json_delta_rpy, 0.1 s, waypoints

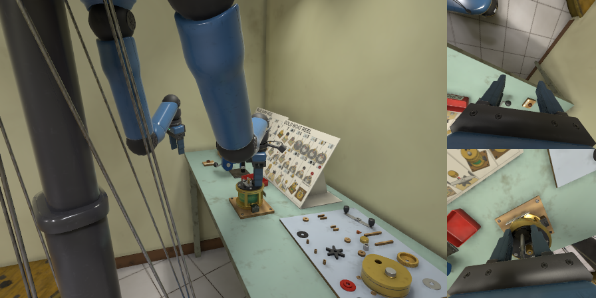R 503 84 108, 0 0 -100, -64 -77 0, 39. L 389 504 163, 11 10 -99, 2 99 10, 64. Base. Camera -166 -581 527, 58 76 -30, 79 -61 -3

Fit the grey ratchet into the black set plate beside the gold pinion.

{"right": {"position": {"x": 0.2, "y": 0.1, "z": 4.7}, "rotation": {"roll": 0.0, "pitch": 0.0, "yaw": -0.9}, "grip": 0.37}, "left": {"position": {"x": 0.5, "y": -0.1, "z": -0.6}, "rotation": {"roll": 0.0, "pitch": 0.2, "yaw": 0.0}}, "base": {"forward": 0.1, "left": -0.5, "turn_left": 0.0}}
